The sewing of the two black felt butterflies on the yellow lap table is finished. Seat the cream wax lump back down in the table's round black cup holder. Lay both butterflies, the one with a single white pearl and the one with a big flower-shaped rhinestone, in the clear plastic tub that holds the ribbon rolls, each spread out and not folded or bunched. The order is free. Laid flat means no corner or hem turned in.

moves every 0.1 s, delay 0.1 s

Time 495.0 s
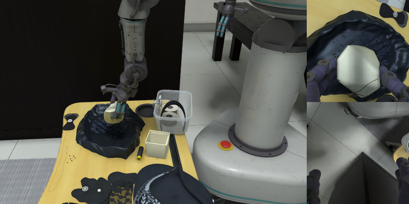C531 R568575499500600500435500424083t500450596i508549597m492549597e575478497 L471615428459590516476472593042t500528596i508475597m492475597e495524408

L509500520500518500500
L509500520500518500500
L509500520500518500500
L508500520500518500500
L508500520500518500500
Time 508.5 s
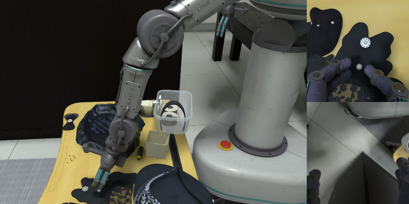C531 R568575499500600500435500424083t500450596i508549597m492549597e575478497 L467633372459591488503515599014t500513597i508487596m492488597e503544386

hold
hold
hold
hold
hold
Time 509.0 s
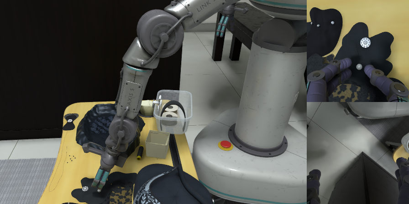C531 R568575499500600500435500424083t500450596i508549597m492549597e575478497 L467633372459591488503515599014t500513597i508487596m492488597e503544386

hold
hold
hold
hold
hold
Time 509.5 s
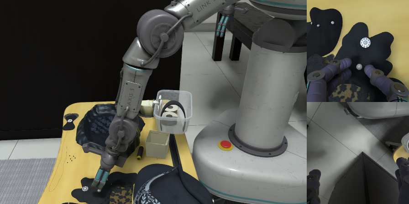C531 R568575499500600500435500424083t500450596i508549597m492549597e575478497 L467633372459591488503515599014t500513597i508487596m492488597e503544386

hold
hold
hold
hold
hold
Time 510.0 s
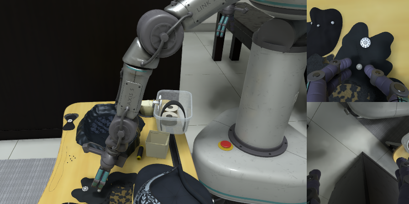C531 R568575499500600500435500424083t500450596i508549597m492549597e575478497 L467633372459591488503515599014t500513597i508487596m492488597e503544386

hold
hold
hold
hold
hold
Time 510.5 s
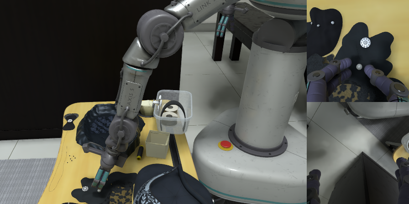C531 R568575499500600500435500424083t500450596i508549597m492549597e575478497 L467633372459591488503515599014t500513597i508487596m492488597e503544386

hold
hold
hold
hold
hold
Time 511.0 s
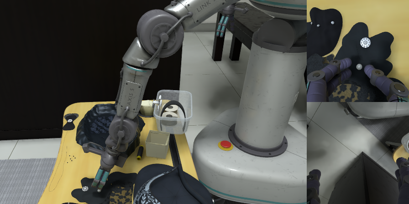C531 R568575499500600500435500424083t500450596i508549597m492549597e575478497 L467633372459591488503515599014t500513597i508487596m492488597e503544386

L499505500499500500500
L498509499
L499513499499501501500
L499515499
L499514500
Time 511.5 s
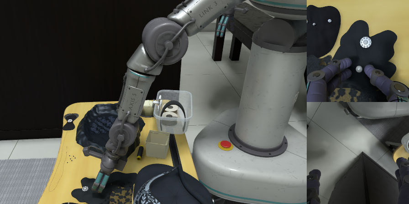C531 R568575499500600500435500424083t500450596i508549597m492549597e575478497 L466637372458590487504516599014t500513597i508487596m492488597e506548387

L499510499
hold
L500503499
L500503499
Lt500496500i500503501m500505500
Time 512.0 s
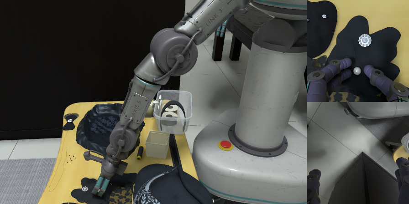C531 R568575499500600500435500424083t500450596i508549597m492549597e575478497 L466639372458590487504516599013t500513596i508487596m492488597e511553386

Lt500495500i500504501m500506500
Lt500495500i500505500m500506499
Lt500495500i500506499m500507499
Lt500494499i500506499m500502499
Lt500494500i500505500
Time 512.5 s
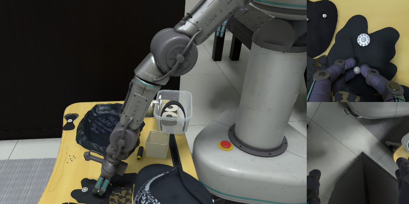C531 R568575499500600500435500424083t500450596i508549597m492549597e575478497 L466639372458590487504516599003t500508597i508493597m492493597e511554386

Lt500499499i500505500
Li500505500
Li500505500
Lt500499499i500502499
Lt500495498i500502498m500505498
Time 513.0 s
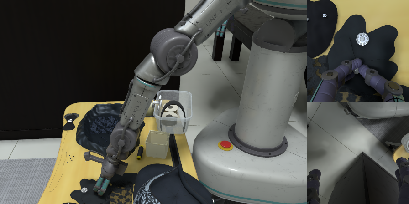C531 R568575499500600500435500424083t500450596i508549597m492549597e575478497 L466639372458590487504516599000t500507596i508500597m492492597e511554386

hold
L498501502
L496496503
L494490505
L493486506
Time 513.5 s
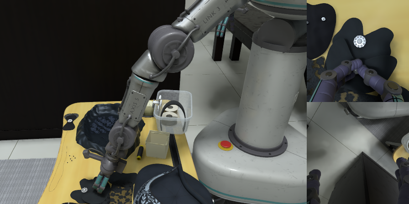C531 R568575499500600500435500424083t500450596i508549597m492549597e575478497 L466638373458590487504516599000t500505595i508499596m492493597e509552387

L493485506
L495488505
L497493503
L498498502
hold
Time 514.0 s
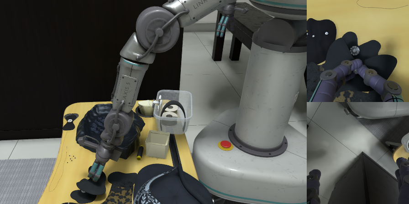C531 R568575499500600500435500424083t500450596i508549597m492549597e575478497 L463631375458590487504516599000t500505595i508499596m492493597e502543390

hold
hold
hold
hold
hold
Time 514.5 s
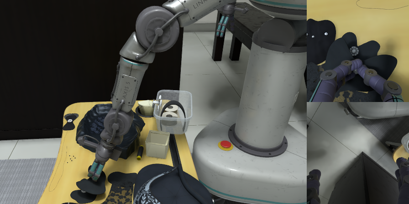C531 R568575499500600500435500424083t500450596i508549597m492549597e575478497 L463631376458590487504516599000t500505595i508499596m492493597e502543390

hold
hold
hold
hold
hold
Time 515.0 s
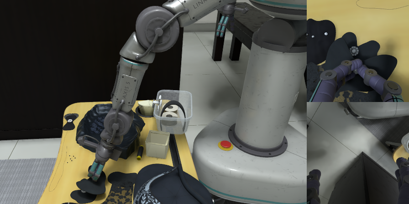C531 R568575499500600500435500424083t500450596i508549597m492549597e575478497 L463631376458590487504516599000t500505595i508499596m492493597e502543390

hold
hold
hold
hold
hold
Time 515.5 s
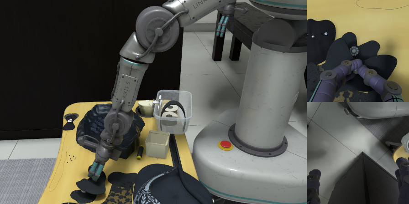C531 R568575499500600500435500424083t500450596i508549597m492549597e575478497 L463631376458590487504516599000t500505595i508499596m492493597e502543390

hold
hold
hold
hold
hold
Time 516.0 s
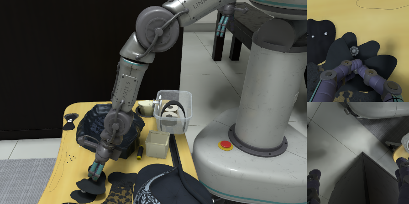C531 R568575499500600500435500424083t500450596i508549597m492549597e575478497 L463631376458590487504516599000t500505595i508499596m492493597e502543390

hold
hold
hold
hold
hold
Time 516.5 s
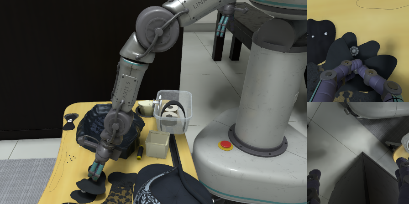C531 R568575499500600500435500424083t500450596i508549597m492549597e575478497 L463631376458590487504516599000t500505595i508499596m492493597e502543390

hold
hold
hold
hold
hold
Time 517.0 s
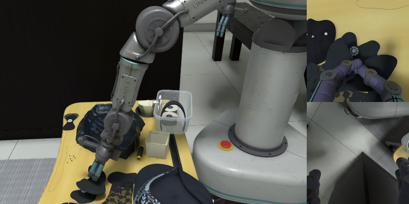C531 R568575499500600500435500424083t500450596i508549597m492549597e575478497 L463631376458590487504516599000t500505595i508499596m492493597e502543390

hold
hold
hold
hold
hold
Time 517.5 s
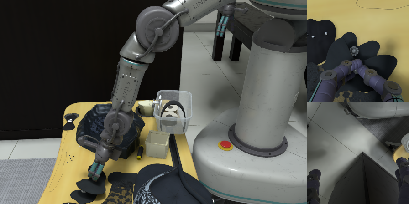C531 R568575499500600500435500424083t500450596i508549597m492549597e575478497 L463631376458590487504516599000t500505595i508499596m492493597e502543390

L502497503
L505492506
L510484512500501499500e486474515
L515477517500502499500e485465520
L520470521500502499500e486460520
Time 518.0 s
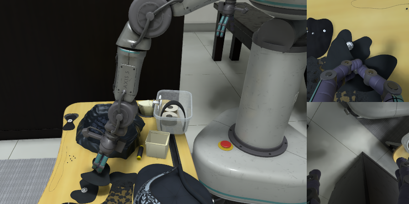C531 R568575499500600500435500424083t500450596i508549597m492549597e575478497 L467626380459590488505516599000t500505595i508499596m492493597e498537394

L523466525500503499500e490457523
Re500498498 L526467530500503498500
L528472534500502498500
L528479538499502498500
L528485540499503498500
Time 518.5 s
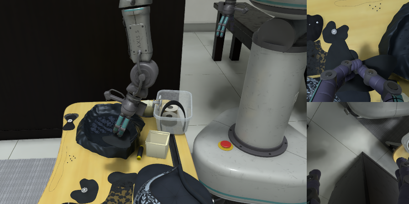C531 R568575499500600500435500424083t500450596i508549597m492549597e574478496 L480608395460591489510516598000t500505595i508499596m492493597e495517407

L529491543500503499500
L528496544500502499500
L528498545500502498500e522494543
L528498545500502498500
L528498545500502499500
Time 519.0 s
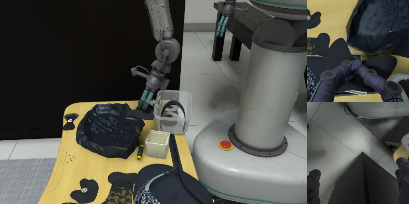C531 R568575499500600500435500424083t500450596i508549597m492549597e575478497 L495604419462592490515516597000t500505595i508499596m492493597e503511430

L527498545500502499500
L527497545500503498500
L527498545e529492523
L527502544500502499500e521497515
L525508541500502499500e511505508
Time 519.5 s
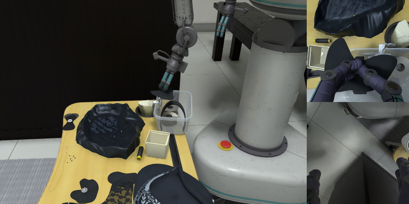C531 R568575499500600500435500424083t500450596i508549597m492549597e575478497 L511602443464593492519516597000t500505595i508499596m492493597e520508447

L519522530500502499500e499522500
Re500498498 L511536517e490538493
L504543507e488546486
L500543501e493545485
L499539499
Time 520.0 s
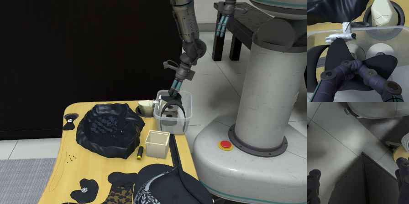C531 R568575499500600500435500424083t500450596i508549597m492549597e574478496 L518618454465593492522516596000t500505595i508499596m492493597e519524446

L500533500
L500523500
L500515500
L500508500
Lt500497499m500503499
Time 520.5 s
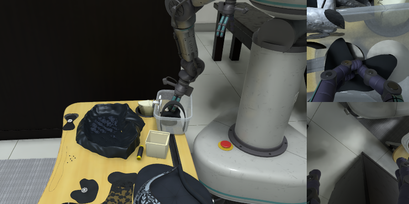C531 R568575499500600500435500424083t500450596i508549597m492549597e574478496 L518631454464593492522516596000t500505595i508499596m492493597e522539442

Lt500499500i500501500m500501500
Lt500501500i500499500m500499500
hold
Lt500501500i500499500m500499500
Lt500501500i500498500m500499500
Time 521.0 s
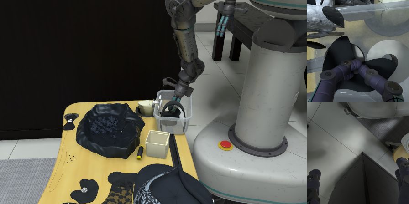C531 R568575499500600500435500424083t500450596i508549597m492549597e574478496 L518631454464593492522516596000t500506596i508498596m492491597e522540442

Lt500503500i500496500m500497500
Lt500507500i500491500m500494499
Li500490500m500495499
Li500492501m500498500
Lt500502500
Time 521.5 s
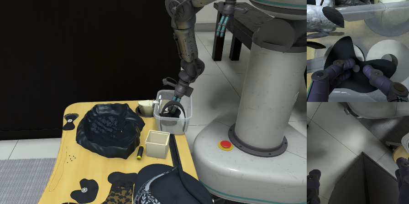C531 R568575499500600500435500424083t500450596i508549597m492549597e574478496 L518631454464593492522516596013t500512596i508490596m492486596e522540442

hold
hold
hold
hold
hold
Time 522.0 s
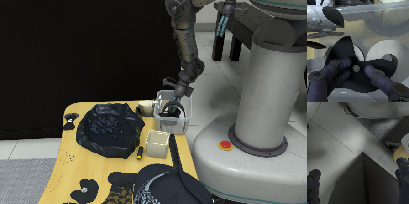C531 R568575499500600500435500424083t500450596i508549597m492549597e574478496 L518631454464593492522516596015t500513596i508487597m492487597e522540442

hold
hold
hold
hold
hold
